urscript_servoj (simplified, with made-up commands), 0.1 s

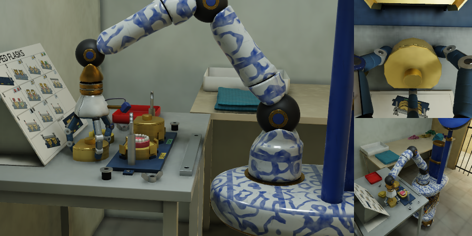R joints 6 28 15 92 -9 61 -47, 544 47 22, 0 0 -100, 52 86 0, 80, tips 0 -48 146, 41 23 146, -42 24 146. Torso joints 361. Base. Camera 222 1305 420, 8 -97 -24, -100 -8 2
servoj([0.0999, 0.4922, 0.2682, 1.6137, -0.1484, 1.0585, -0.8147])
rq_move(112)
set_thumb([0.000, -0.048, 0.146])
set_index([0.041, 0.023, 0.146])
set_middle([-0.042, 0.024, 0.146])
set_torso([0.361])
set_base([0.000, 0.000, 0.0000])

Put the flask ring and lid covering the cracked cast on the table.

servoj([0.0980, 0.4949, 0.2674, 1.6109, -0.1505, 1.0596, -0.8131])
rq_move(115)
set_thumb([0.000, -0.049, 0.146])
set_index([0.042, 0.024, 0.147])
set_middle([-0.043, 0.024, 0.147])
